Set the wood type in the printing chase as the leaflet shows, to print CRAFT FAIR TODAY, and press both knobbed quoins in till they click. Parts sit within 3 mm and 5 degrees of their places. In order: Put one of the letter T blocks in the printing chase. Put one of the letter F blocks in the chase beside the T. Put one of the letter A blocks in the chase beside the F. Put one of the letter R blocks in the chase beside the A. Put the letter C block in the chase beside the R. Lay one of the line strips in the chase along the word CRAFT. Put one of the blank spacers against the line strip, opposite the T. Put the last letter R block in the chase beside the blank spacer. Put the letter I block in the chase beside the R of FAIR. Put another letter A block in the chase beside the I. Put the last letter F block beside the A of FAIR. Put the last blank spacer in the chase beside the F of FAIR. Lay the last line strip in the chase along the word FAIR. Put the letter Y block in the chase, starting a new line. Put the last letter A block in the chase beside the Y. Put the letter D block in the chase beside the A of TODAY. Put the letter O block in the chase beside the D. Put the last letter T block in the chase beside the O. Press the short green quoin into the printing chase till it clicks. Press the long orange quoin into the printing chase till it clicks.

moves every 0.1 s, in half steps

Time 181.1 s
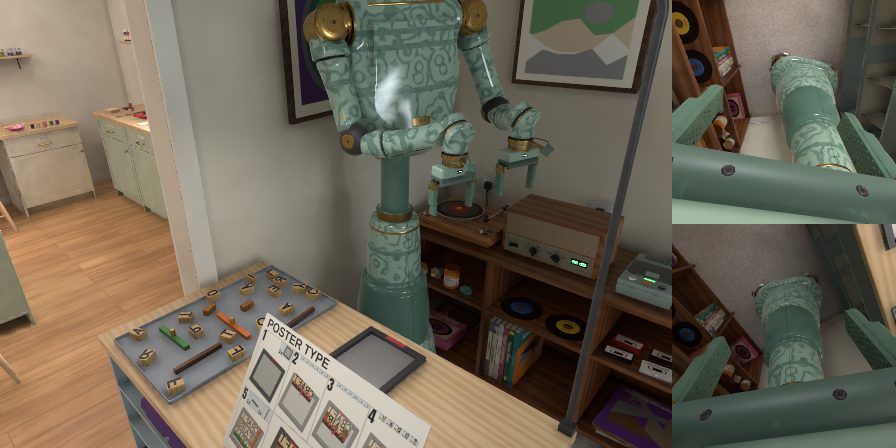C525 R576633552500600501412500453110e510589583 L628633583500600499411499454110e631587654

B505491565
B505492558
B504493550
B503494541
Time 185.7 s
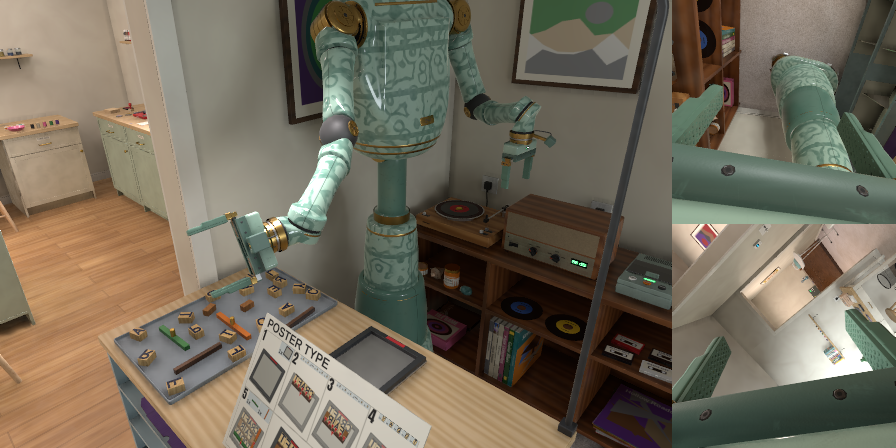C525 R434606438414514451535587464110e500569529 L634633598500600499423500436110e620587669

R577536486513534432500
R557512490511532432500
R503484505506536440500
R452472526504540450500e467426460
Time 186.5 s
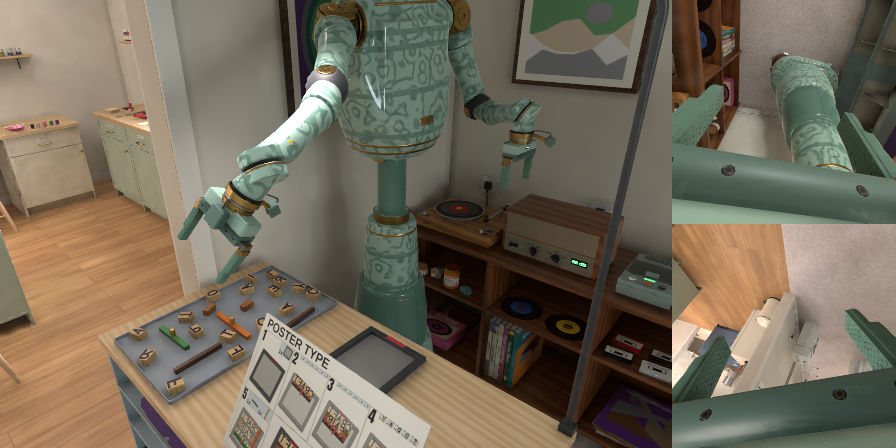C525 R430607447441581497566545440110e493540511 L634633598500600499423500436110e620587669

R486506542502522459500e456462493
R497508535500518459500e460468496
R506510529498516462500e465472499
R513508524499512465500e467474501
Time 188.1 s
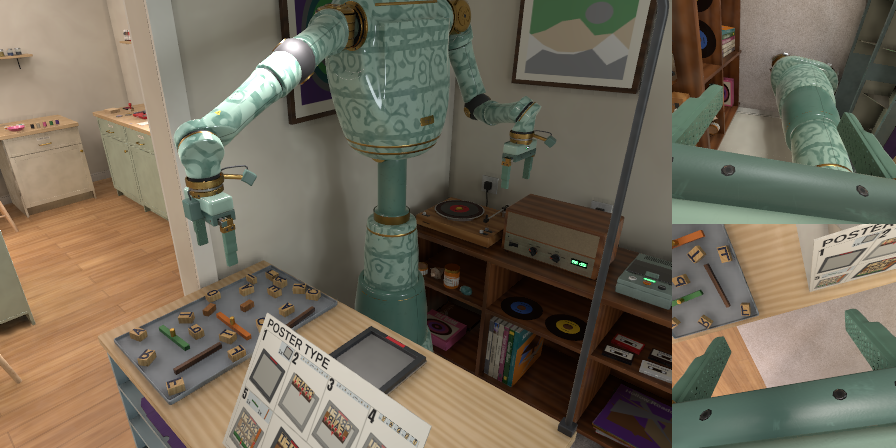C525 R436610458500600500565500424110e477527511 L634633598500600499423500436110e620587669

R494488522500496500460
R487474546500492500460e534446485
R476476574500488500500e531434490
R469488600500482500500e509434496
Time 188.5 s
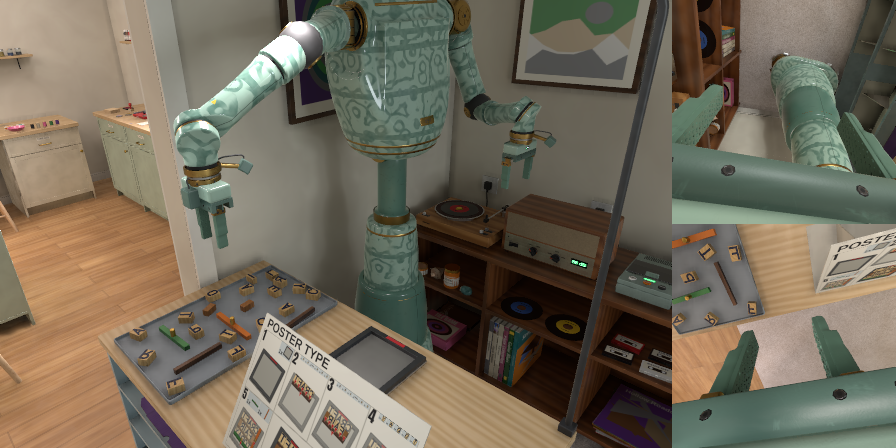C525 R433607468500600499569500428053e482517509 L634633598500600499423500436110e620587669

R466496613500480500500
R462498614502480500500
R462500612502480500500
R462500612502480500500
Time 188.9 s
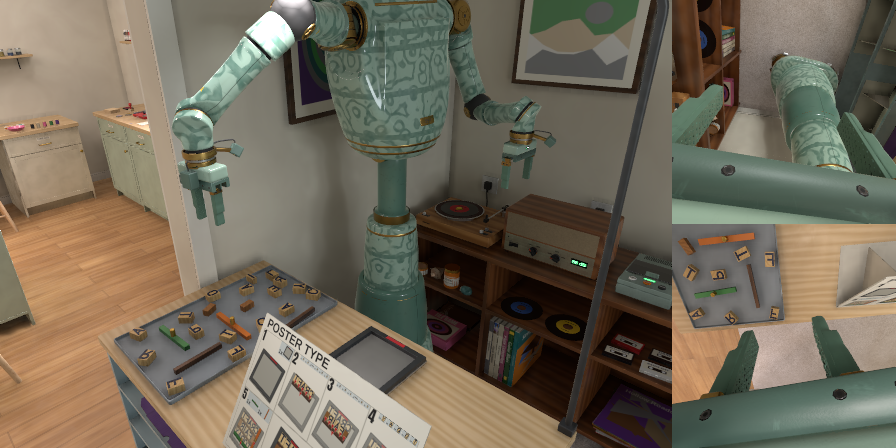C525 R425606492500600500579500439053e478505511 L634633598500600499423499436110e620588669

R500500500500500500500
hold
R496498499
hold
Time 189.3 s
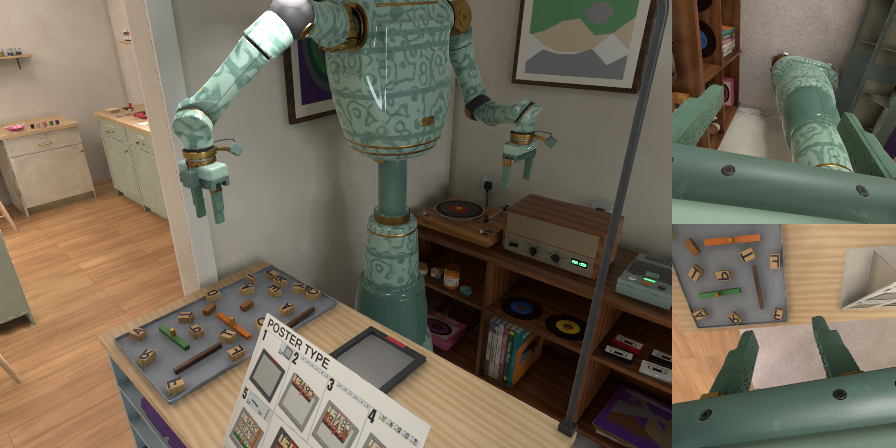C525 R425606493500600500579500439053e478505511 L634633598500600499423499436110e620588669

hold
R498500500
Re509510496 L498500498
hold
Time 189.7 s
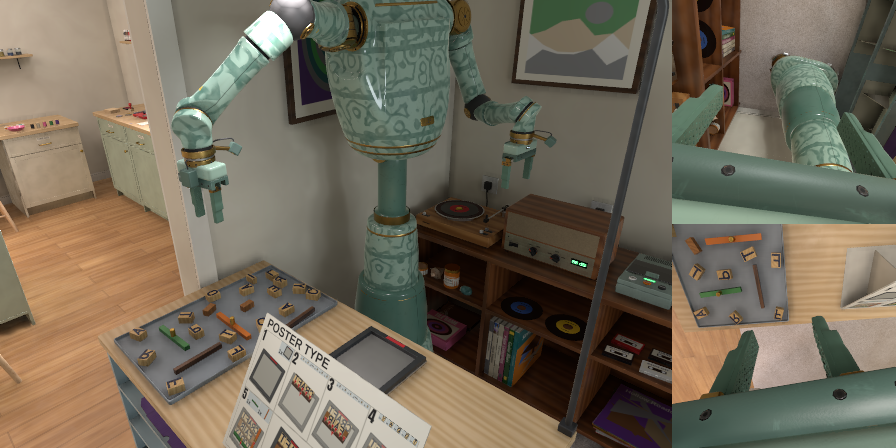C525 R424606493500600500579500439053e478506510 L634633598500600499423500436110e620588669

R500502500e517516494
Re513514495
hold
L500500502
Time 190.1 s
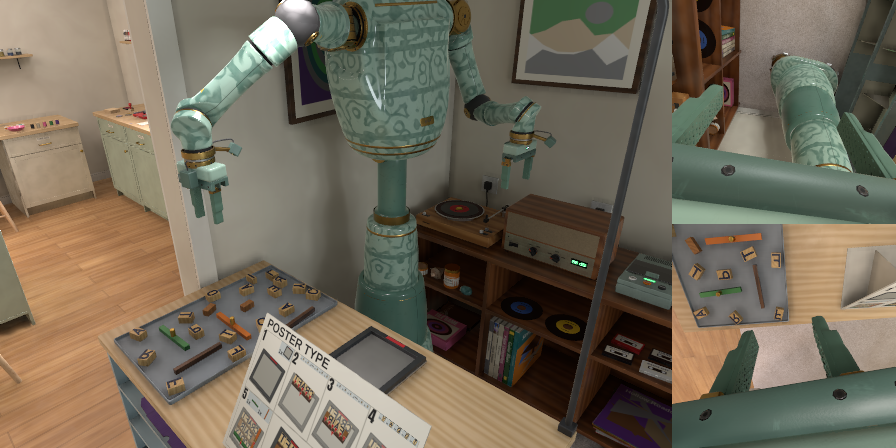C525 R424607492500600500579500439053e480508510 L634633598500600499423500436110e620588669

hold
hold
E493498
E475491
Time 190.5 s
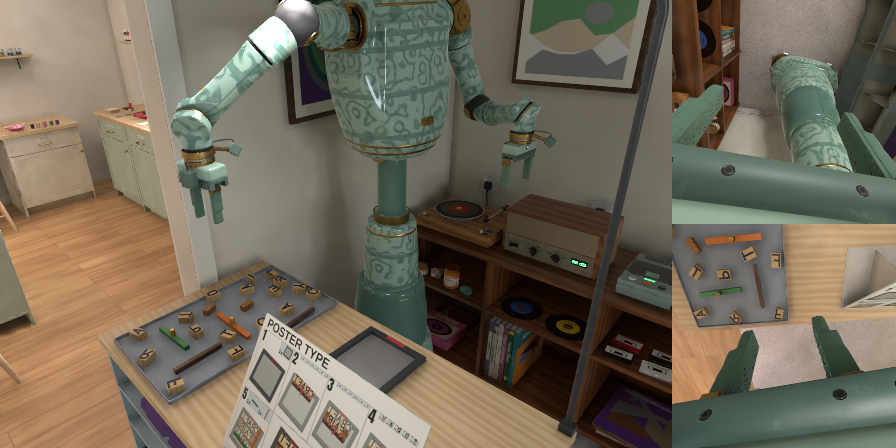C525 R424607492500600500579500439053e480508510 L634633598500600499423500436110e620588669

E449482
E419472
E391462
E368454
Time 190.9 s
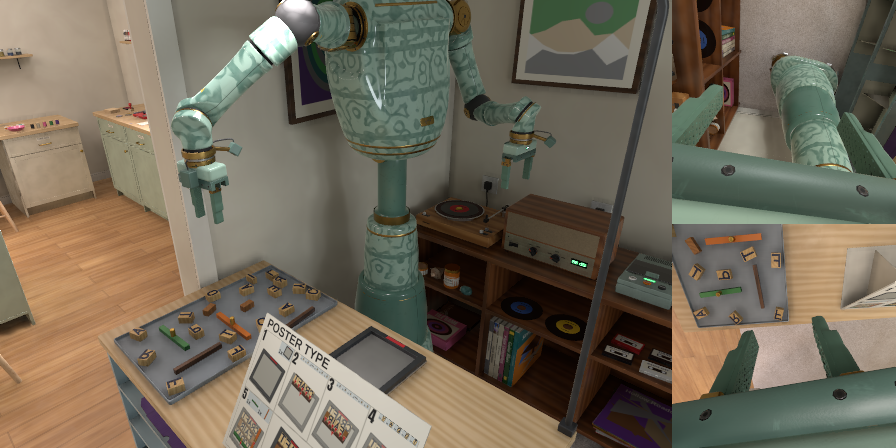C525 R424607493500600500579500439053e480508510 L634633598500600499423500436110e620588669

E351448
E340444
E336443
E340444
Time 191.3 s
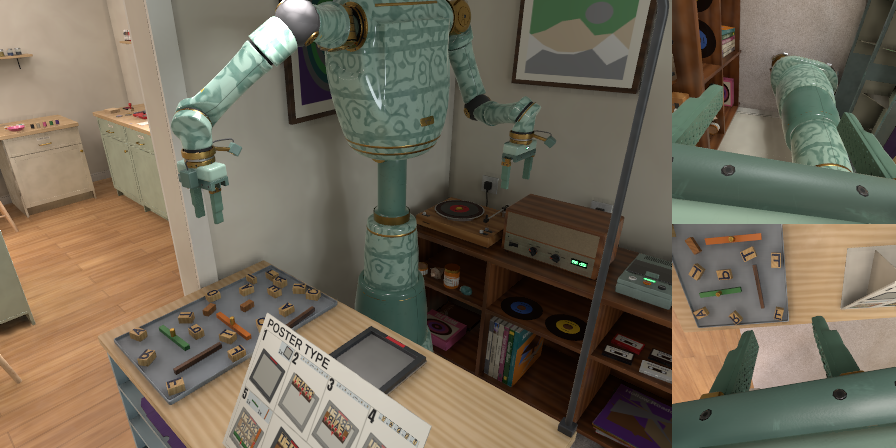C525 R424607492500600500579500439053e480508510 L634633598500600499423500436110e620588669

E352448
E370454
E394463
E422473
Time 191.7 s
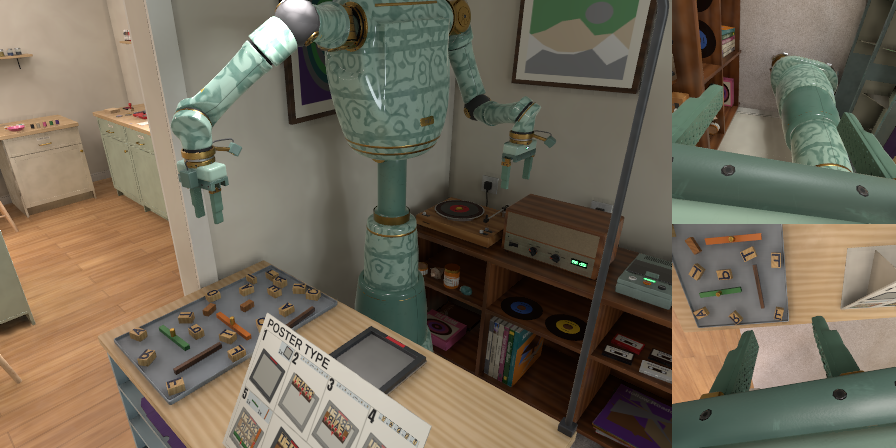C525 R424607492500600500579500439053e480508510 L634633598500600499423500436110e620588669

E454484
hold
hold
hold
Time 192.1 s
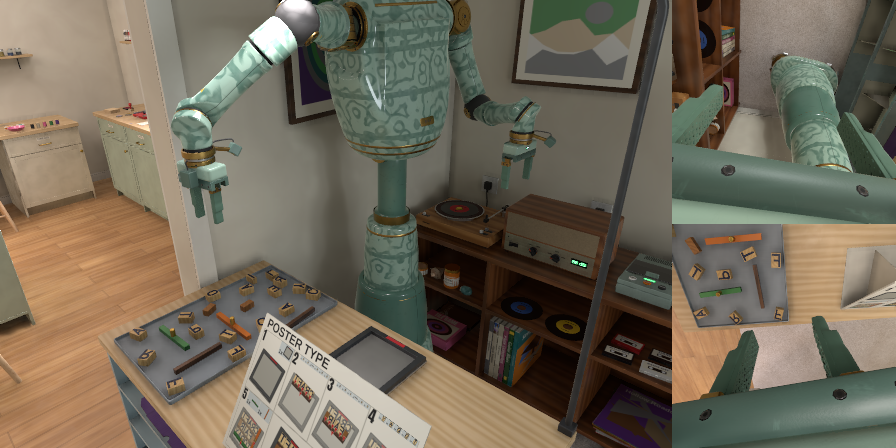C525 R424607492500600500579500439053e480508510 L634633598500600499423500436110e620588669

hold
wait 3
R500502500 L501502502
R500510500e502510499 L500510500e505506502
R501516502e502520499 L500518500e510514503
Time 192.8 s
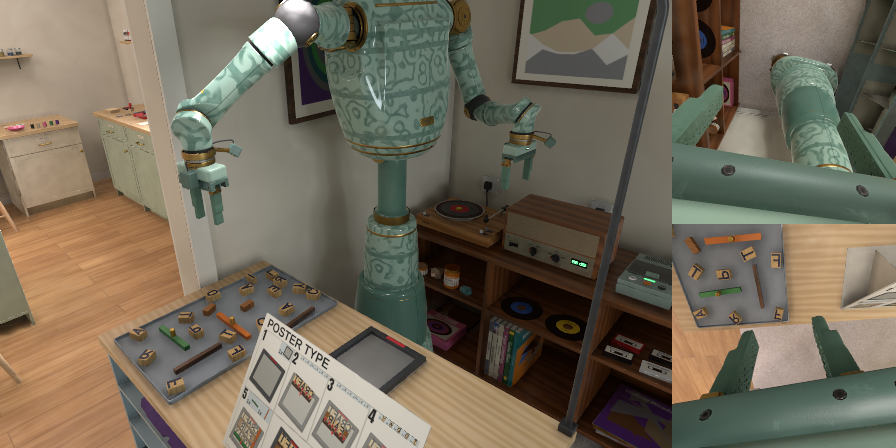C525 R424608492500600500579500439053e480509510 L634634598500600499423499436110e621588669

R501522502e502526499 L501522502e510522503
R500530500e502532499 L501528502e508528503
R498536501e502538499 L500536500e507534501
R498542501e500542500 L500542500e507536501
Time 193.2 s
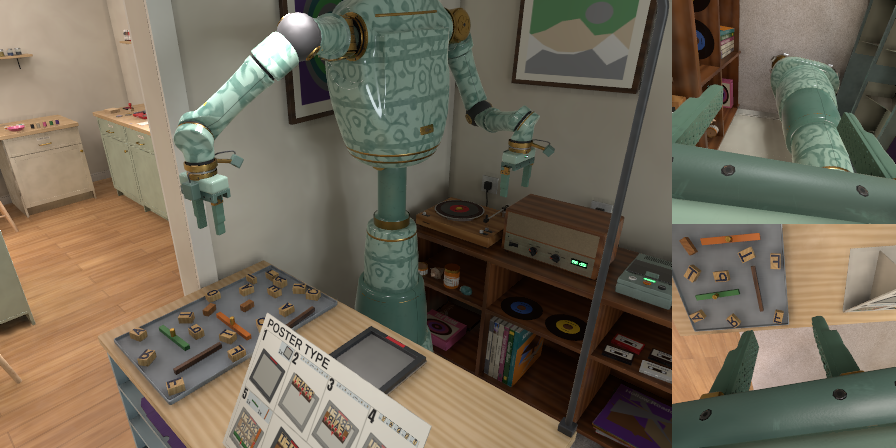C525 R424614492500600500579500439053e481516509 L634641598500600499423500436110e622594669

R500548500e500546500 L500548500e508536503
R501548502e500546500 L500548500e507536501
R501540502e500542500 L500542500e505538502
R501540502e502542499 L501540502e505538502
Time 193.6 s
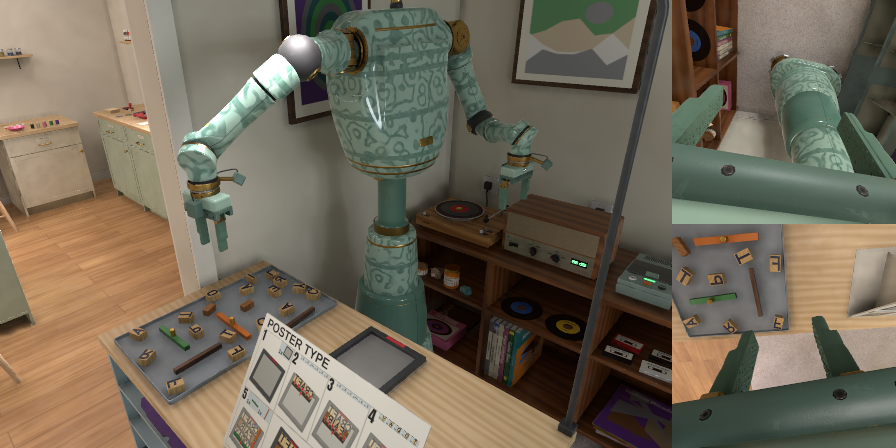C525 R424625492500600500579500439053e481526509 L634651598500600499423500436110e624602670

R500540500e502542499 L501540502e505538502
R500540500e500542500 L500540500e505538502
R498536501e500538500 L500536500e504538500
R500538500e502540499 L500538500e505538502
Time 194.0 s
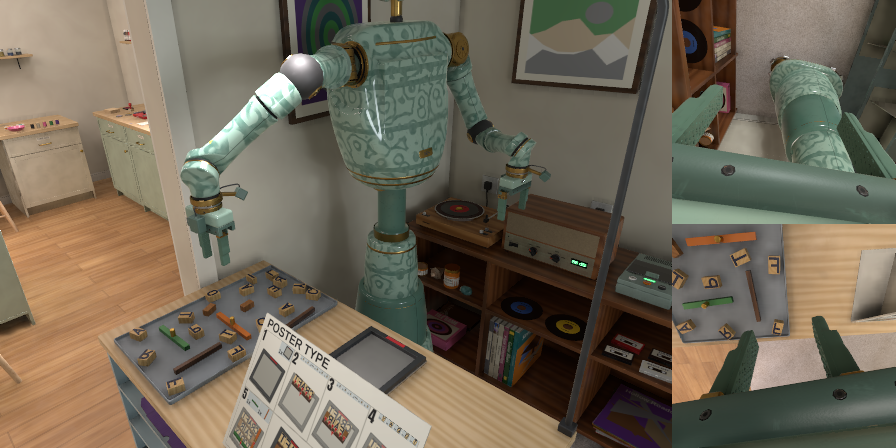C525 R424634492500600500579500439053e481535509 L634660598500600499423500436110e625611670

R501538502e502540499 L500538500e507538501
R501540502e502542499 L500540500e505538502
R500540500e502542499 L501540502e504538500
R500542500e500542500 L501542502e505538502
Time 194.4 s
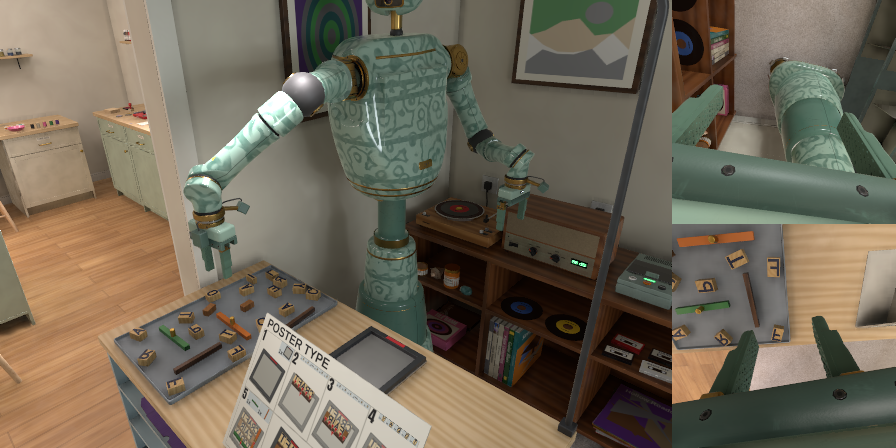C525 R424643492500600500579500439053e481545509 L634669598500600499423500436110e626619670

R500540500e500540500 L500540500e505538502
R500538500e502540499 L500538500e504538500
R500536500e502540499 L498538501e504538500
R499540503e501542497 L498542501e505538502
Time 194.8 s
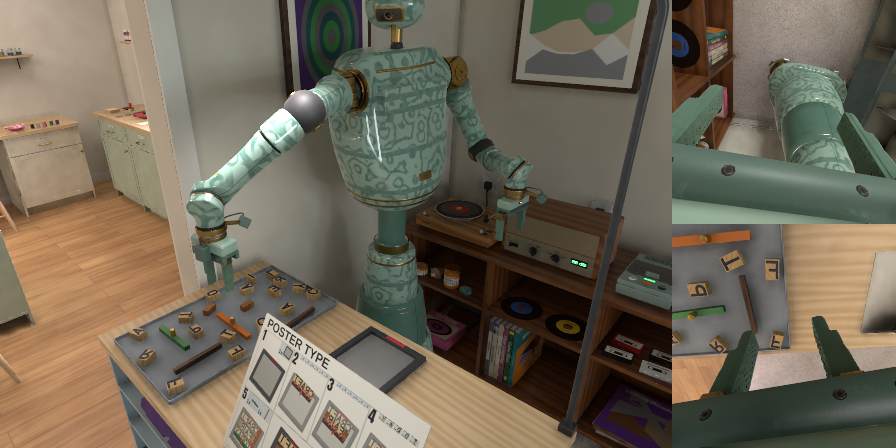C525 R424652492500600500579500439053e481554509 L634678598500600499423500436110e627628670

R501540502e501542497 L500540500e507538501
R500538500e501540497 L501538502e506538500
R500540500e501542497 L501540502e504538500
R500540500e501542497 L500540500e506538500
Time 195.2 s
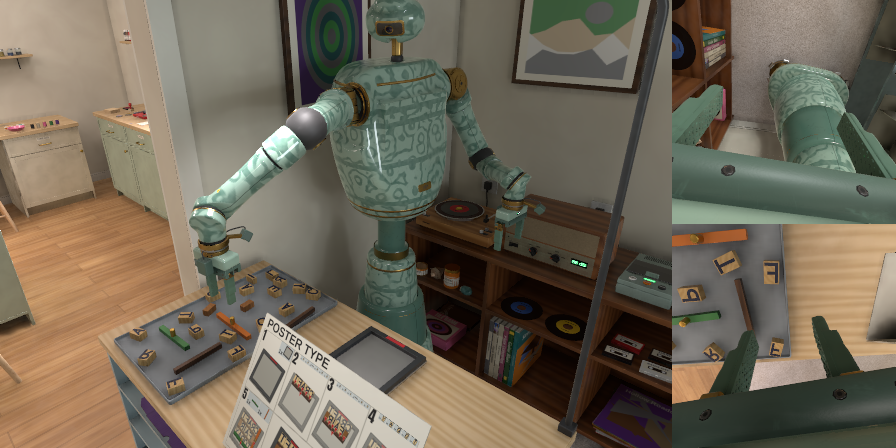C525 R424661492500600500579500439053e482563508 L634687598500600499423499436110e628636671

R500540500e501542497 L500540500e506538500
R501538502e501540497 L500538500e506538500
R501538502e501540497 L500538500e506538500
R500540500e501542497 L500540500e507538501
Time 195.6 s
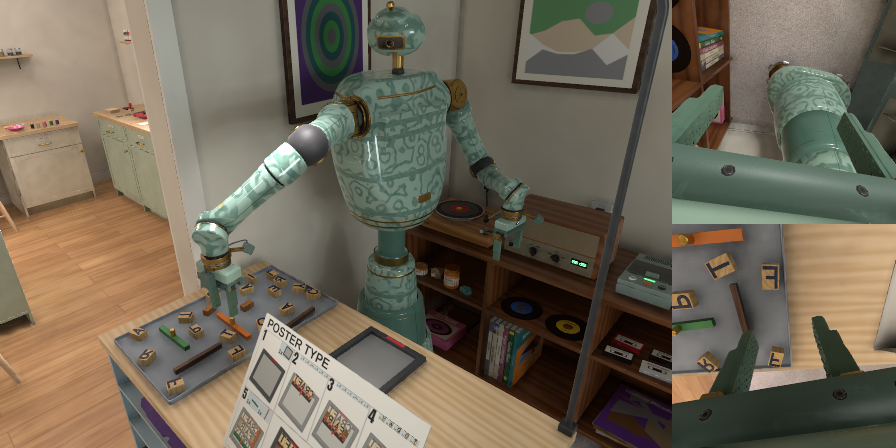C525 R424669493500600500579500439053e482572508 L634696598500600499423500436110e630645671

R500540500e501542497 L501540502e507538501
R500540500e501542497 L501540502e507538501
R500538500e503542497 L500540500e509538501
R500540500e503542497 L500540500e508538499
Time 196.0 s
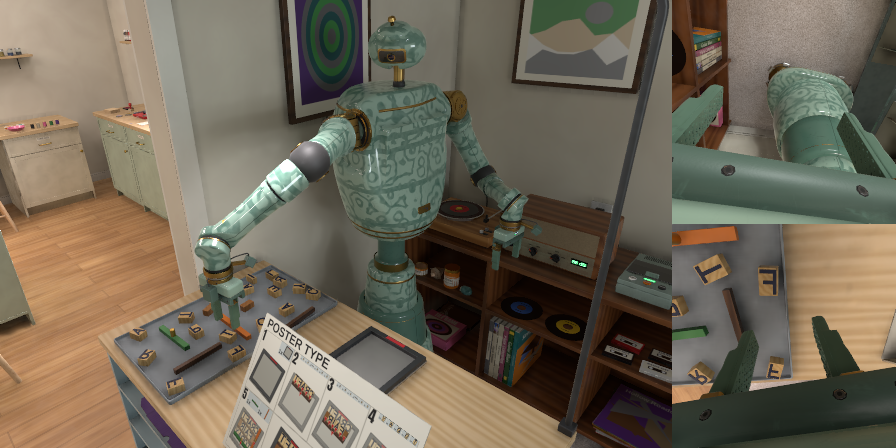C525 R424679492500600500579500439053e482582507 L634705598500600499423500436110e632653671

R500540500e503542497 L500540500e509536501
R498538501e502540495 L500538500e511536500
R499538503e502540495 L500538500e511536500
R499538503e502540495 L501538502e513536499
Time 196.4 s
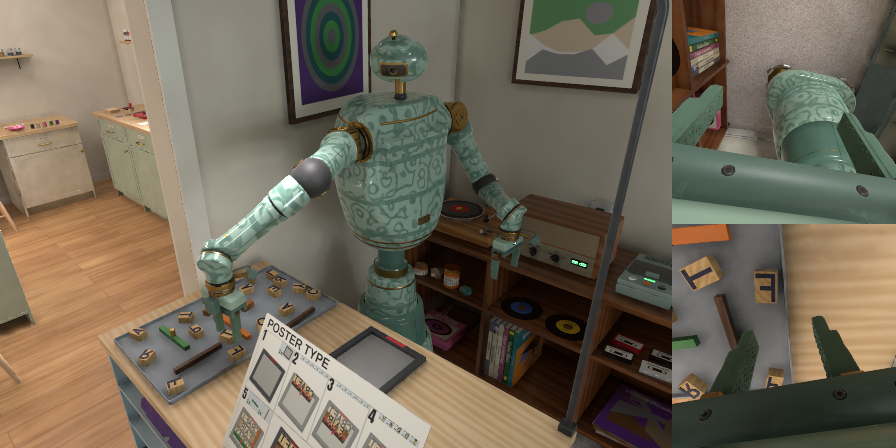C525 R424687492500600499579500439053e483591506 L634714598500600499423499436110e634661671

R500532500e504538494 L501532502e515536500
R500526500e507532495 L500526500e514530499
R501520502e503524497 L500518500e513518499
R501512502e501514497 L500510500e511506500
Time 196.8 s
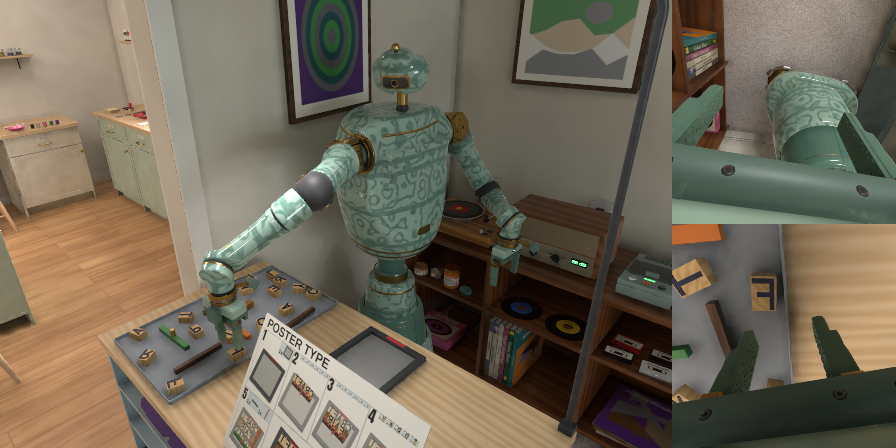C525 R424693492499600500579500439053e484598505 L634720598500600499423499436110e637668671

Le508500499
hold
hold
R484510552500490500500
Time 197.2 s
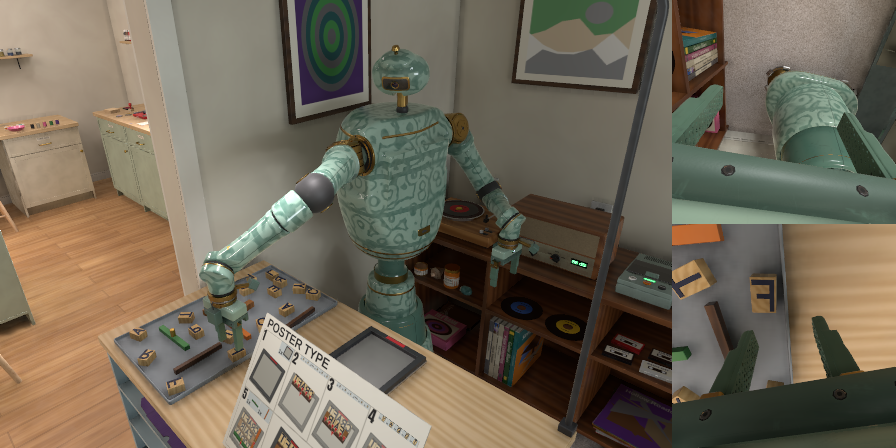C525 R424694493500600499579500439053e484598505 L634720598500600499423499436110e638667671

R468520603502482499500
R463524618502480499500
R470522603499482498500
R481514566500488500500
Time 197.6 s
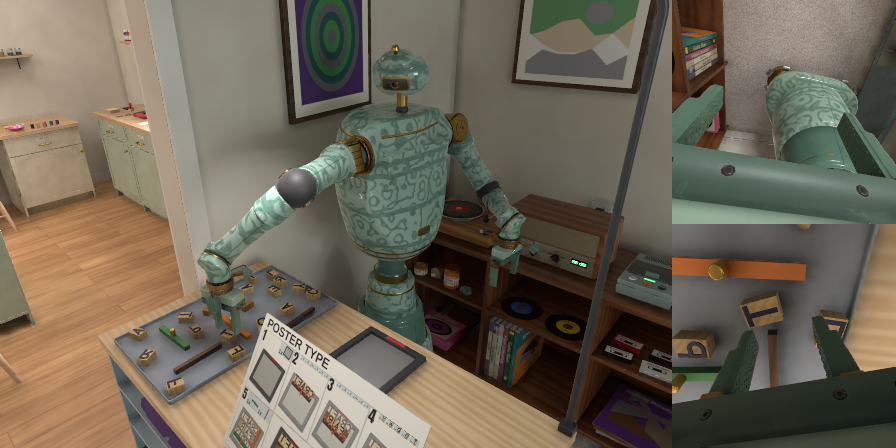C525 R417699515500600500587500450053e472596509 L634720598500600499423499436110e638668671

R491504532500494500500
hold
hold
R500500500
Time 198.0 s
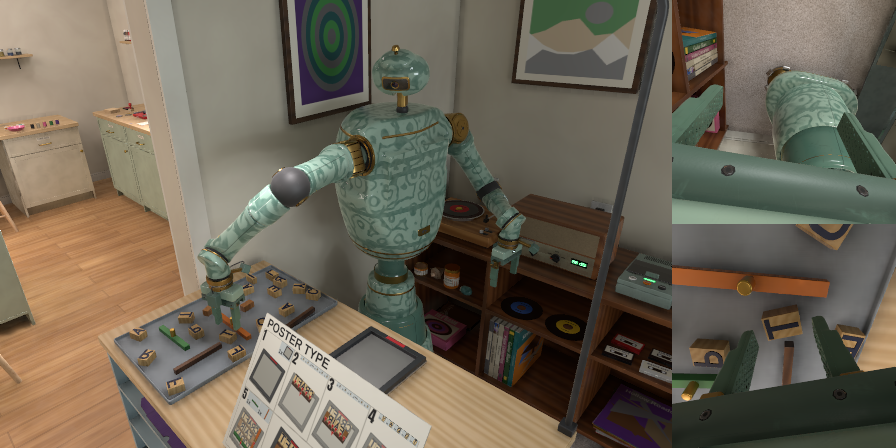C525 R416699519500600500588500453053e470596510 L634720598500600499423499436110e638668671

hold
R500502500
R495516498
R490532496500502500500
R492536497
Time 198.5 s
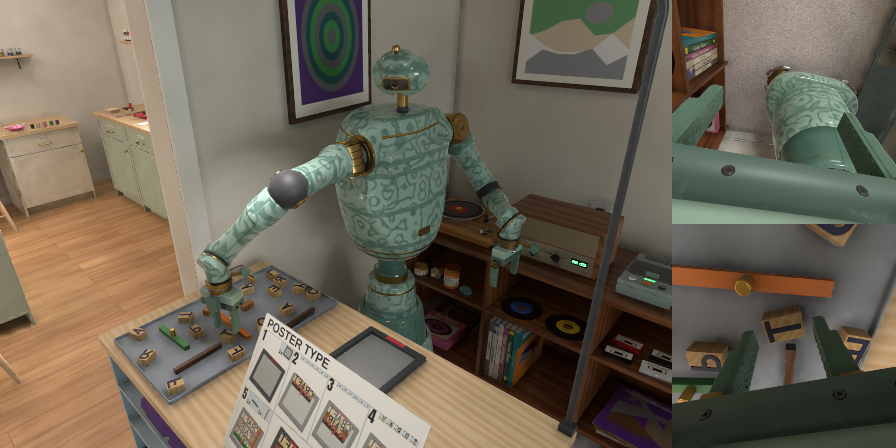C525 R415703519500600500588500452053e468598511 L634720598500600499423499436110e638668671

R497530499
R502518499
hold
R500500500
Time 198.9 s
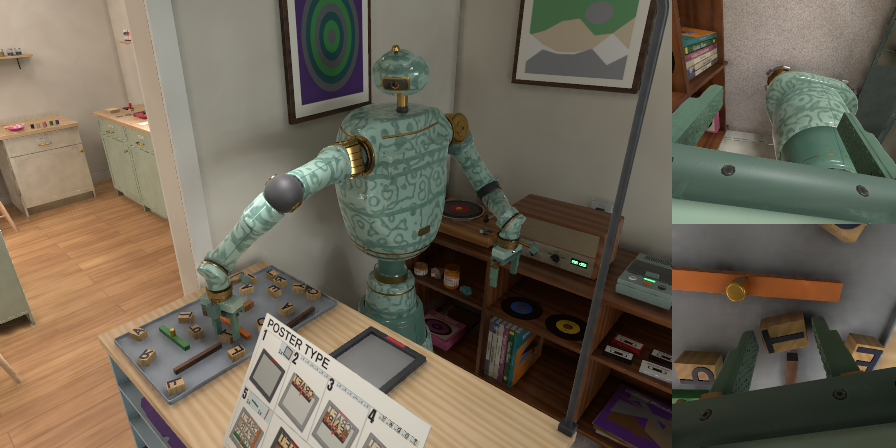C525 R415707519500600500588500452053e466601512 L634720598500600499423499436110e638668671

hold
R500500500500500500477
hold
hold
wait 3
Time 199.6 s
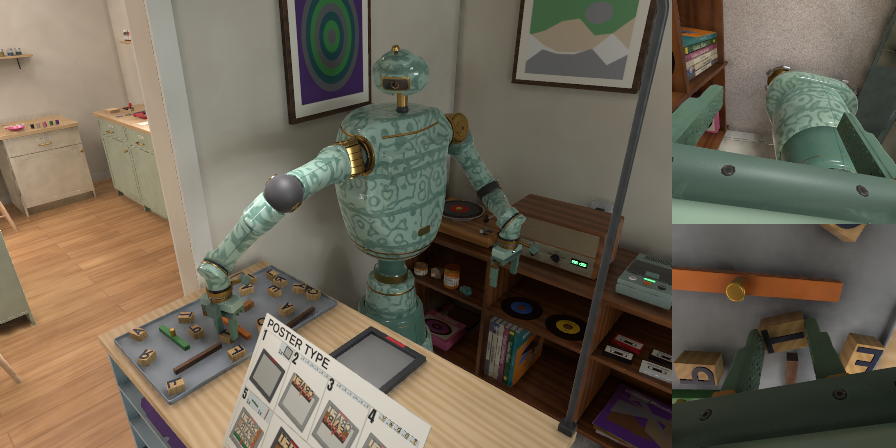C525 R415708519500600500588500452039e466601512 L634720598500600499423499436110e638668671

R501476502
R502454499500502500500
R521448487500512500500
R543452474502524499500
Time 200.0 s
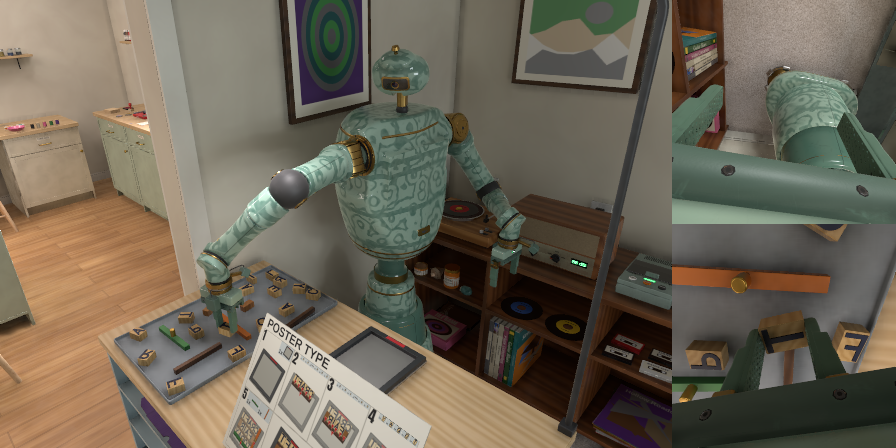C525 R417700517500600499586500449039e471596509 L634720598500600499423499436110e638668671

R569470462502538499500
R591490453502550499500
R604500452502556499500
R610500456500560500500
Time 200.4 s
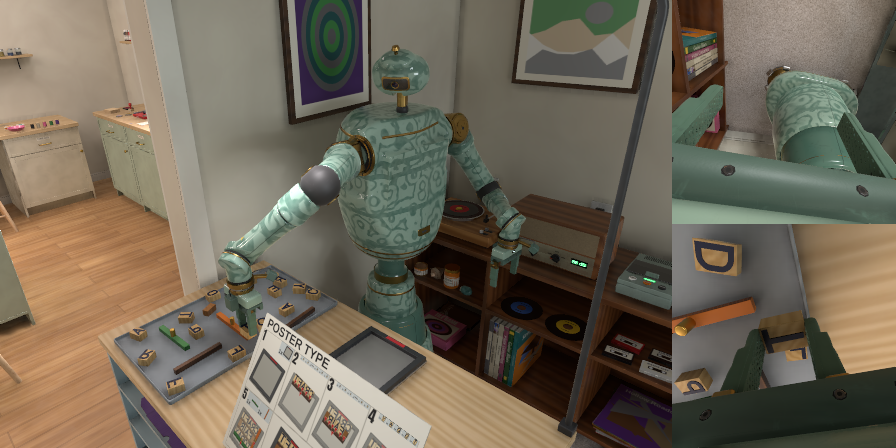C525 R435696507500600500562500422039e491594504 L634720598500600499423499436110e638668671

R613500465500562500500
R614500474502562499500
R614500483502562499500
R615500491500564500500
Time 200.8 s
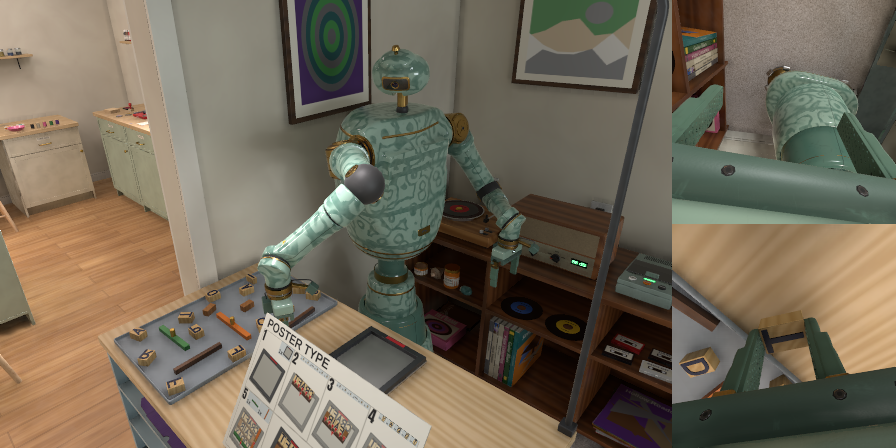C525 R460696501500600500520500402039e516594504 L634720598500600499423499436110e638668671

R617500501500564500500e602492528
R614498510502562499500
R613498519502562499500
R616500527500562500500e598492556
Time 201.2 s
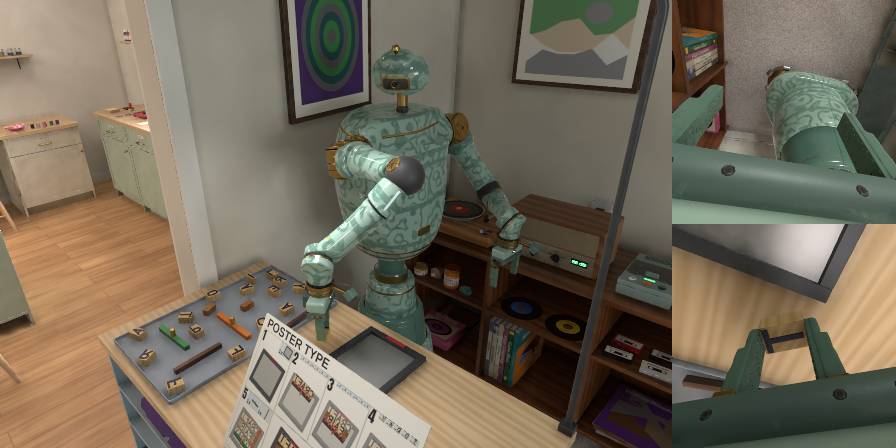C525 R486696502500600500471500404039e539592513 L634720598500600499423499436110e638667671

R615502534500560500500e598498567
R606504539502558499500e600512578
R584506538502546499500e574510567
R559506528500532500500
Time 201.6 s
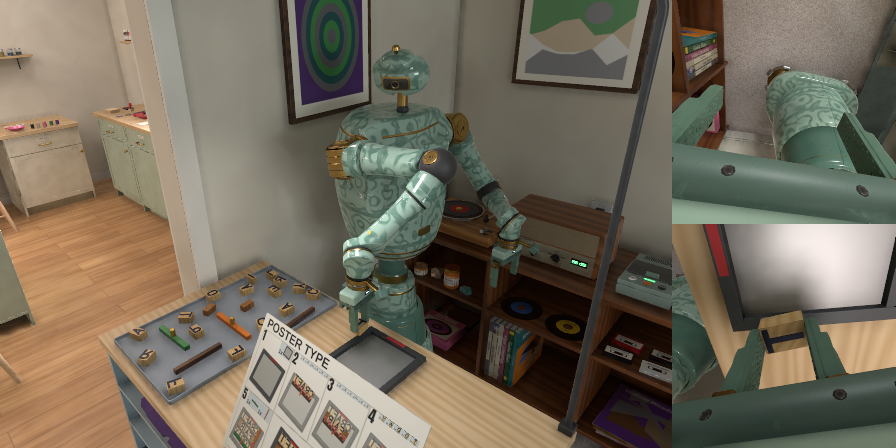C525 R509697510499600500435500424039e560593528 L634720598500600499423499436110e638667671

R533504517500520500500
R514502507
R505500502501502497500
hold
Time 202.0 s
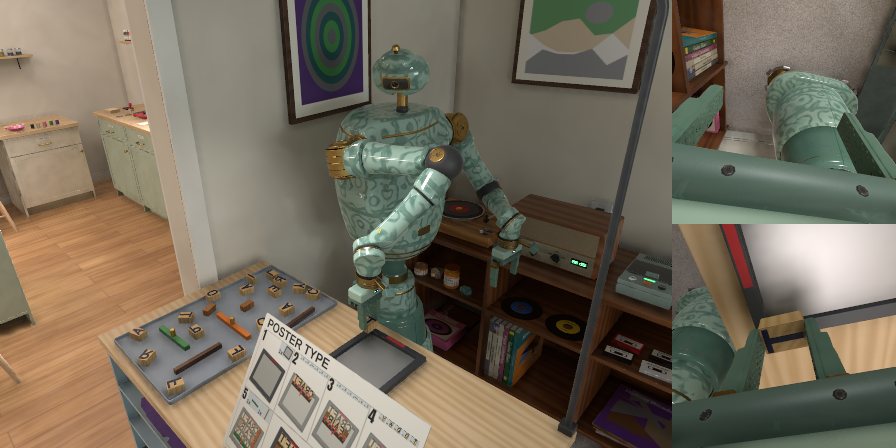C525 R514698512500600500428500431039e563593532 L634720598500600499423499436110e638667671

R500500500500500500500
hold
hold
R502502495500502500500
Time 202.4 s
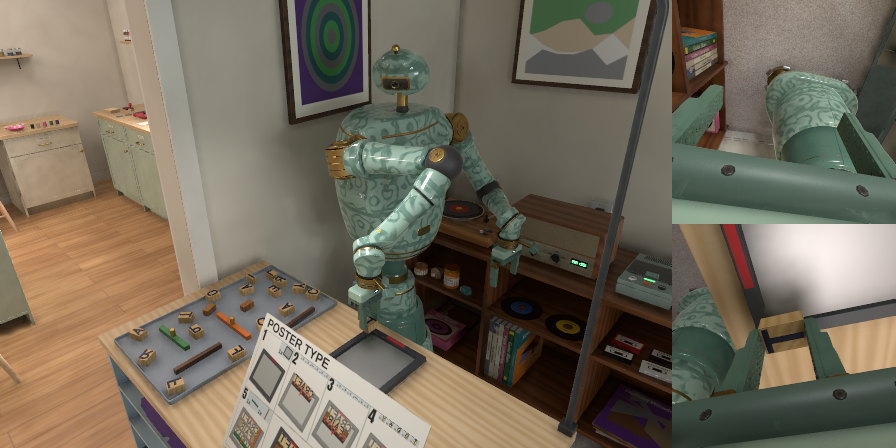C525 R514698512500600500428500431039e563593532 L634720598500600499423499436110e638667671

R504508490
R503518492500502500500 L500500500
R503526497
R501530502
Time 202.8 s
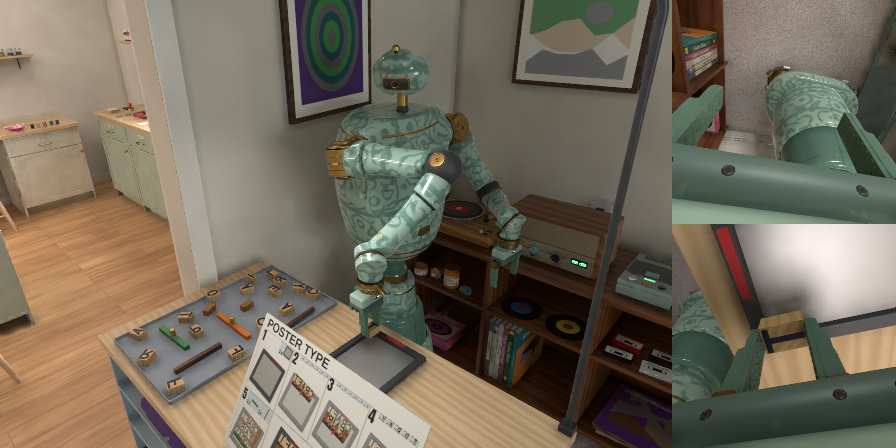C525 R515702510500600501427500432039e563596532 L634720598500600499423499436110e638667671

R500528504
R500518504
R499510503
R501506502
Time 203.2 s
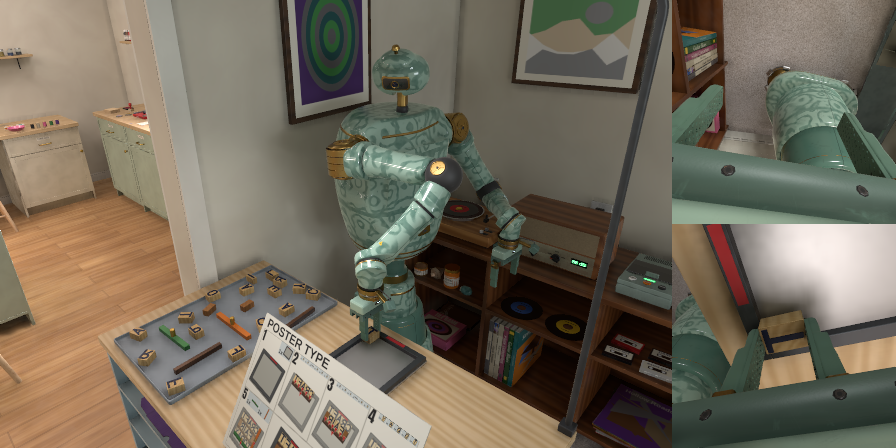C525 R515706511500600500427500432039e563601531 L634720598500600499423499436110e638667671

R501504502500500500510
R501500502500500500505
hold
hold
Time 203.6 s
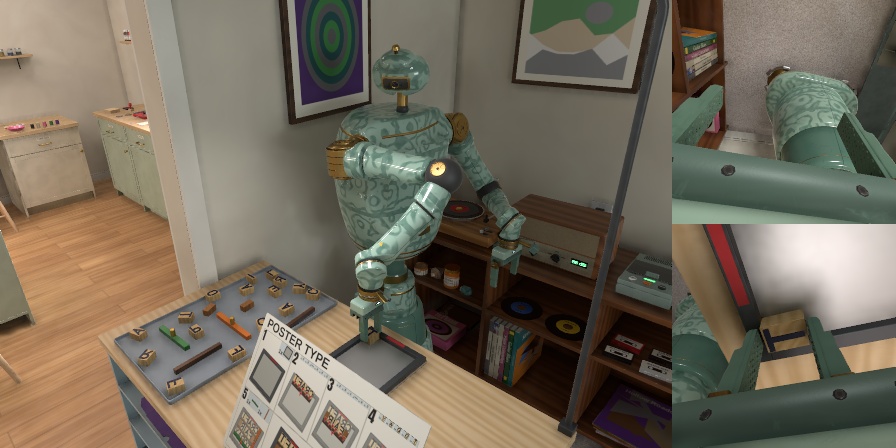C525 R515707511500600500427500432044e563601532 L634720598500600499423499436110e638667671

R498500501
hold
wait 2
R500480500
R497464497500498500500e497464499
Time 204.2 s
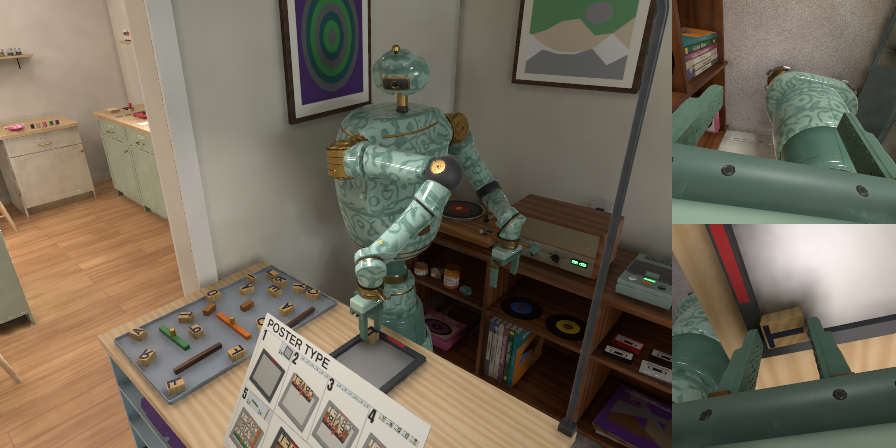C525 R515704511500600500427500431044e564600532 L634720598500600499423499436110e638667671

R484462487500484500500e483466485
R465470473500466500509
R445484460499444498500
R431496450499428498500
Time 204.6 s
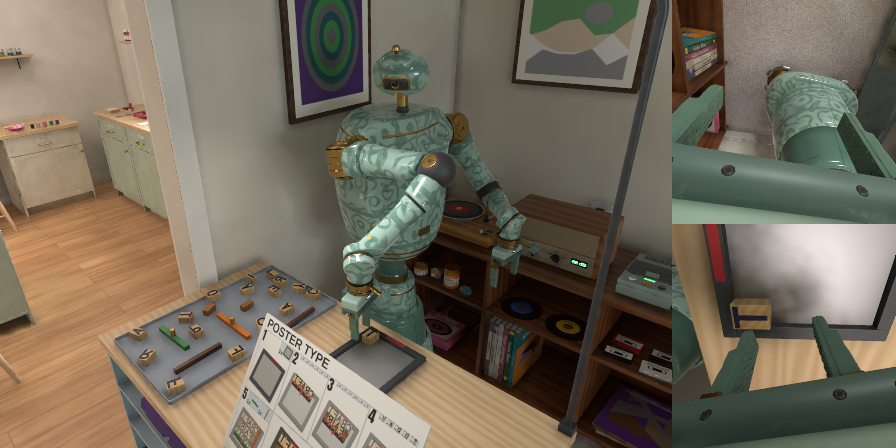C525 R506699504500600500453500412053e558595526 L634720598500600499423499436110e638668671

R420500450500418500500e433508441
R413500455500412500500e425504442
R410498458500410500500e418504446
R409498465498410501500
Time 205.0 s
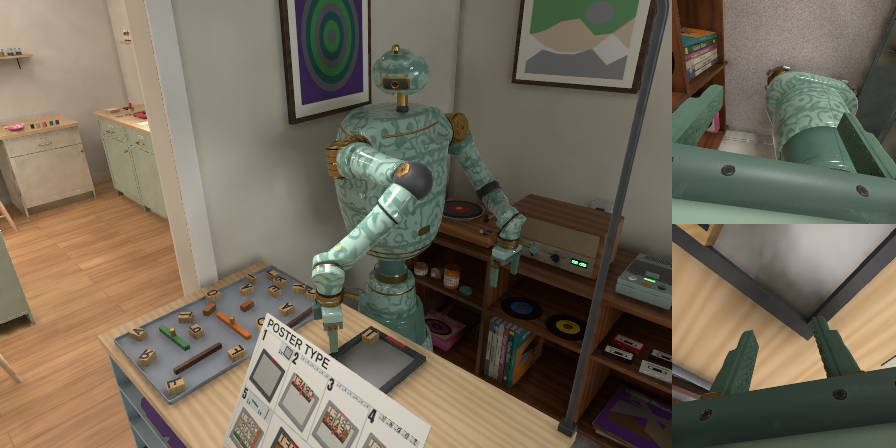C525 R487699494500600501518501402053e541596513 L634720598500600499423499436110e638667671

R409500472497410499500
R408500479499410498500
R407498488500410500500
R407498494498410501500e407490477
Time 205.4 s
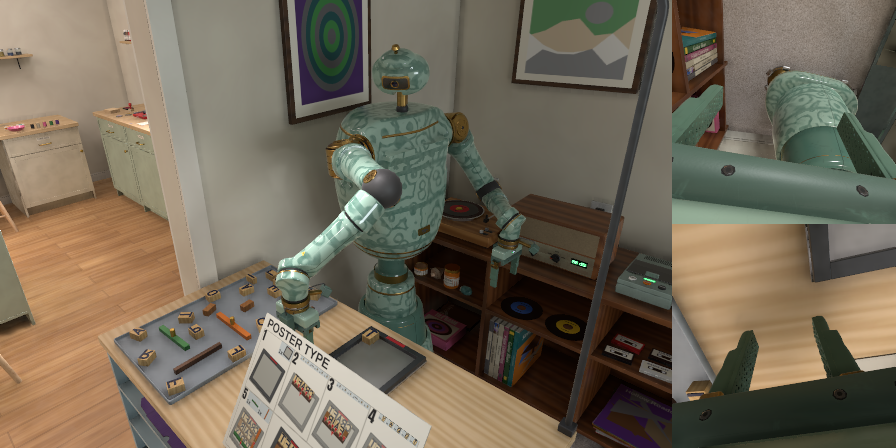C525 R466699491500600501577501436053e523597505 L634720598500600499423499436110e638667671

R407498498497410499500e403486483
R405498506497410499500
R405498514498410501500
R405500521498410501500
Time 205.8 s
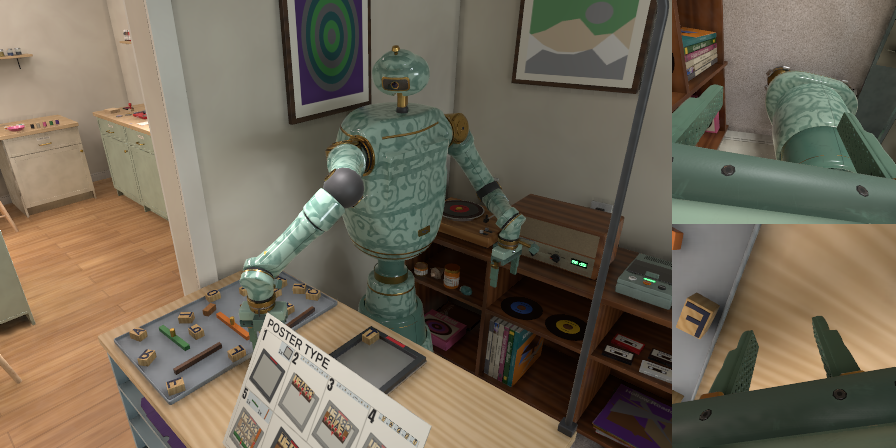C525 R445699493500600500600500499053e501595503 L634720598500600499423499436110e638668671

R405500527498410501500
R409500532500416500500
R428500529500434500500
R448500521498454501500
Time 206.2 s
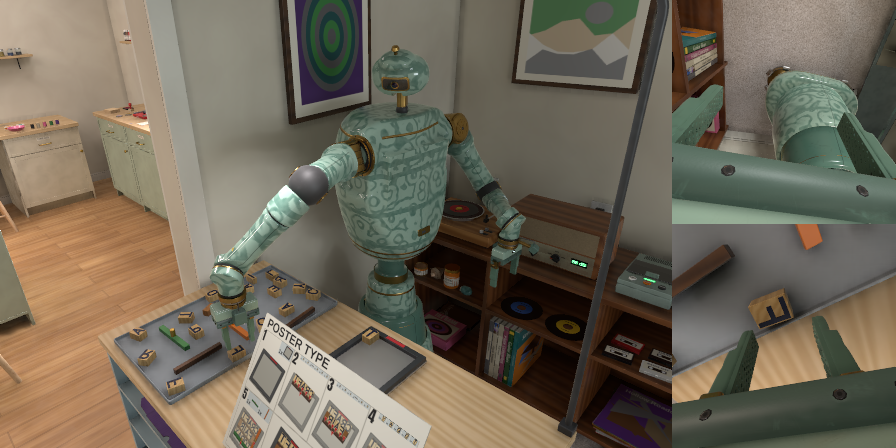C525 R427699500500600500585500553053e481594506 L634720598500600499423499436110e638668671

R470500512498474501500
R488500507500488500500
hold
hold
R500498500
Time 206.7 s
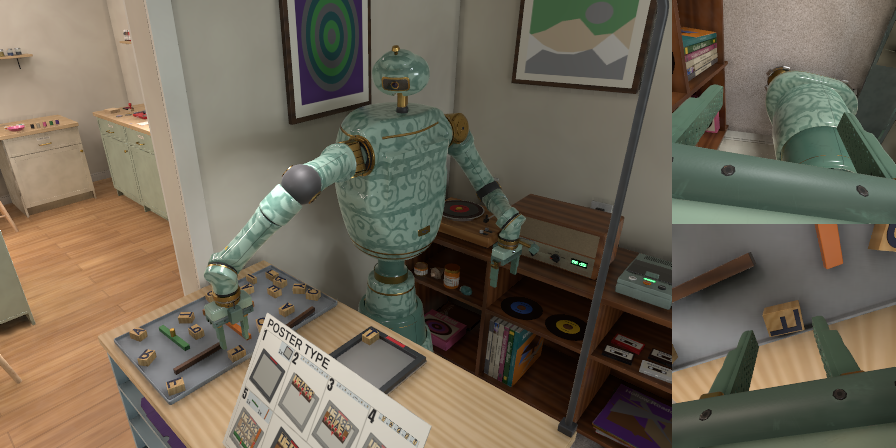C525 R425699501500600500580500560053e477594507 L634720598500600499423499436110e638668671

hold
hold
hold
R500518500500498500500
R502534499
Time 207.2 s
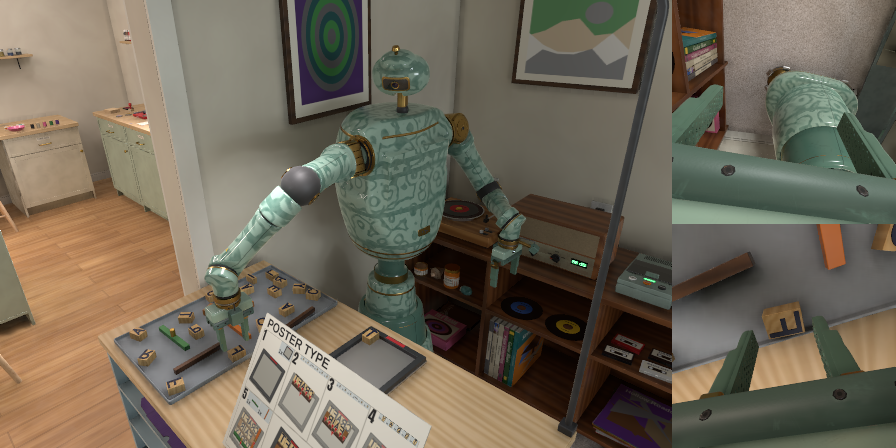C525 R425702501500600500579500561053e476595508 L634720598500600499423499436110e638668671

R500536500
R499528498
R500516500
R500506500
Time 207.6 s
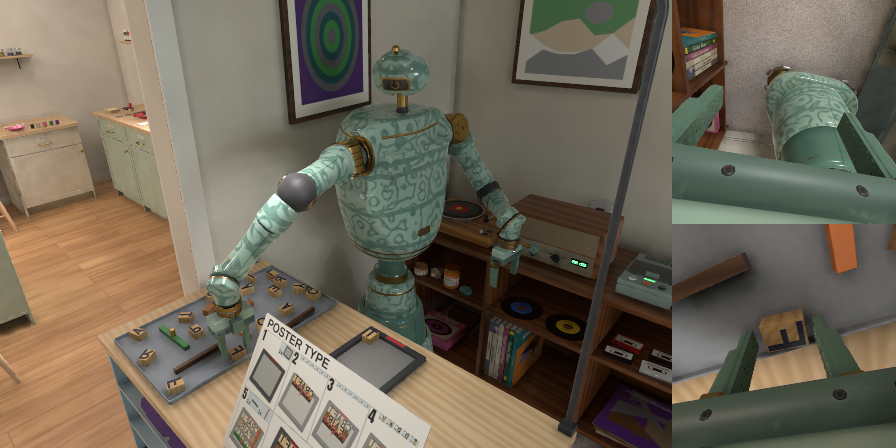C525 R425707501500600500579500561053e474599508 L634720598500600499423499436110e638668671

hold
hold
R500500500500500500477
hold
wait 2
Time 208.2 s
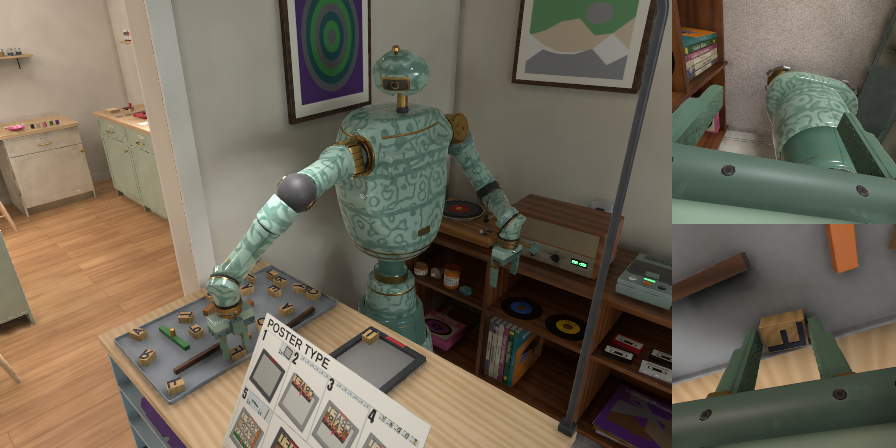C525 R425708500500600500579500561039e474599508 L634720598500600499423499436110e638668671

hold
hold
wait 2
R501476502
R501452502
